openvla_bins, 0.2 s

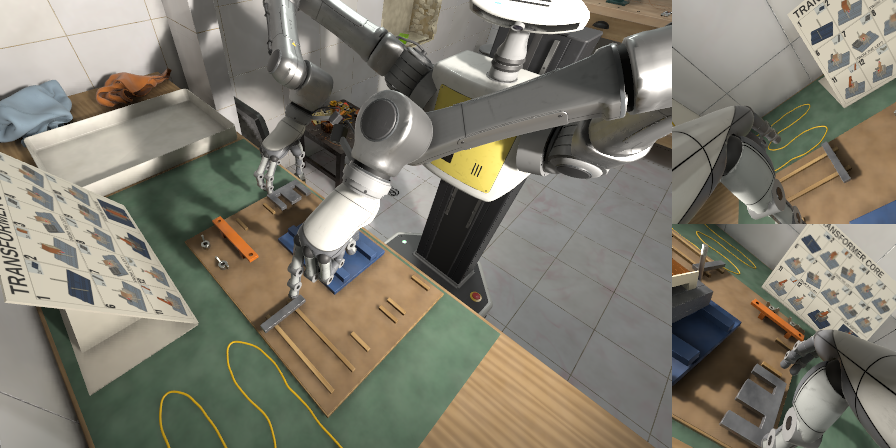R -130 -114 821, -5 68 73, -73 48 -49, 85, tips 10 1 134, 26 102 135, 7 102 135, -11 44 72. L -21 67 509, -3 68 74, 68 -52 51, 71, tips 9 8 134, 16 -111 134, 7 -47 80, -11 -43 71. Base. Camera 602, 3 -67 -74

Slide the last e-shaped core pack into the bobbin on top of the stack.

128 129 129 128 127 127 209 128 128 128 128 128 128 128 128 128 128 128 128 128 128 128 128 128 128 176 128 128 128 128 128 128 128 128 128 128 128 128 128 128 128
